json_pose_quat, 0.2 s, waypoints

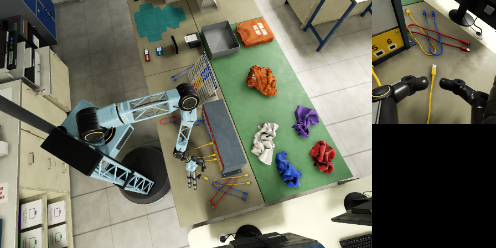R 194 -566 66, -14 -71 -70, -99 5 14, 20, tips 0 -23 158, 30 125 157, 0 21 160, -30 125 157. Camera -26 -639 1659, 30 22 -93, 48 -88 -5
{"arm": {"position": [0.194, -0.566, 0.066], "rotation": [0.324, 0.653, -0.649, 0.218], "gripper": 0.020, "thumb": [0.000, -0.023, 0.158], "index": [0.030, 0.125, 0.157], "middle": [0.000, 0.021, 0.160], "ring": [-0.030, 0.125, 0.157]}}

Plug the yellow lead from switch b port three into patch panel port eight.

{"arm": {"position": [0.186, -0.569, 0.054], "rotation": [0.331, 0.635, -0.668, 0.202]}}
